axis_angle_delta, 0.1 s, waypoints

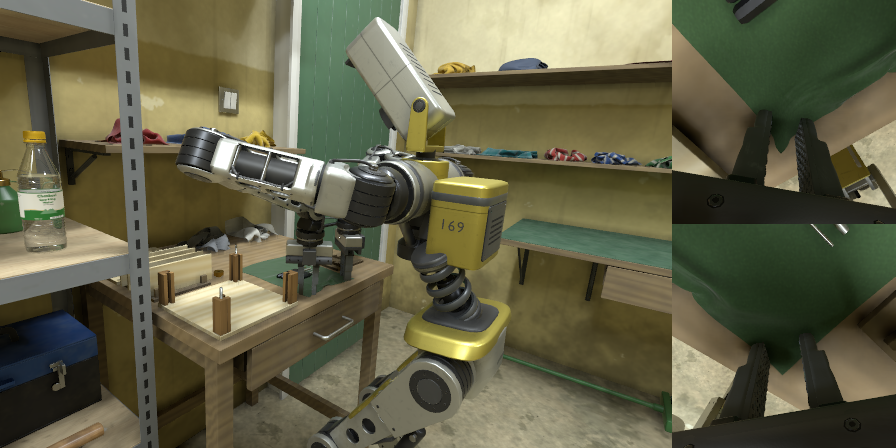R 262 -54 813, 0 0 -100, 77 -64 0, 26. L 267 105 813, 0 0 -100, -76 -65 0, 21. Base. Camera -298 791 1182, 57 -79 -22, -80 -59 6

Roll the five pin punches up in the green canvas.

right position: 0.0 0.0 -0.2; rotation: 0.01 0.22 0.98 0.4; gripper: 1.6
left position: 0.0 0.0 -0.2; rotation: 0.06 0.08 -1.00 0.7; gripper: 1.6
base: 0.0 0.0 0.0
